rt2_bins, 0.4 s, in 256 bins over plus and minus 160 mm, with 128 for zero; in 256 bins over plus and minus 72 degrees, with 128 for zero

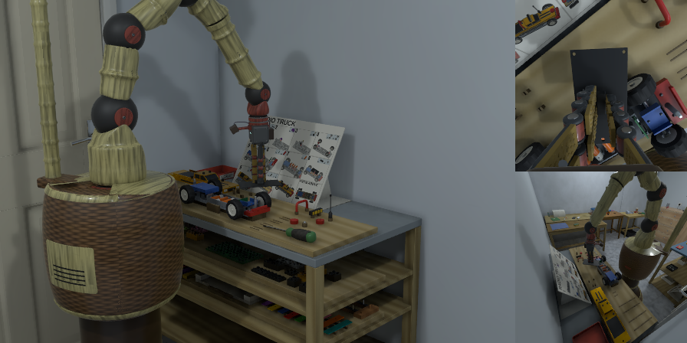R 475 -220 119, 0 -1 -100, -79 -62 1, 11. Camera -1469 -1260 697, 85 46 -25, 47 -88 -1

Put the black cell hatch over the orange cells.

0 115 144 129 128 128 181 254
